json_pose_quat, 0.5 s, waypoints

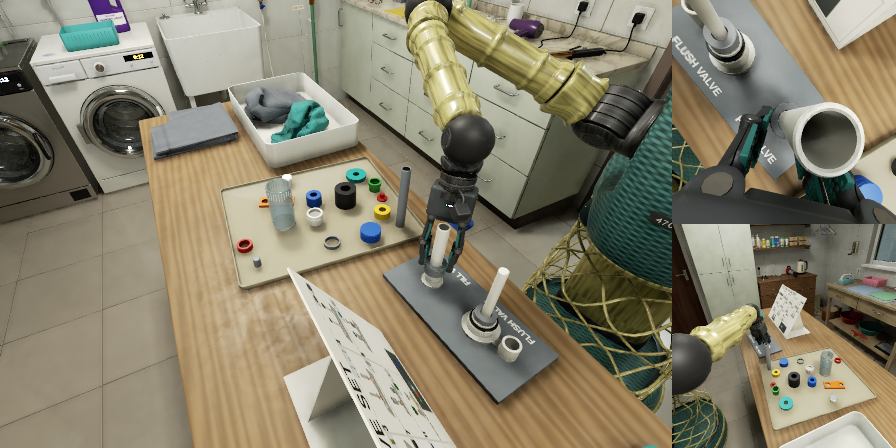R 651 -240 71, 27 15 -95, 48 -88 0, 40. Camera 1102 39 612, -43 -60 -67, -79 61 -3
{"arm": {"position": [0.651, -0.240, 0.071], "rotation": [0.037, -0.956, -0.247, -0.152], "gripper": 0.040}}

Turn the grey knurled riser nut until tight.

{"arm": {"position": [0.650, -0.227, 0.071], "rotation": [-0.014, -0.984, 0.086, -0.155], "gripper": 0.001}}
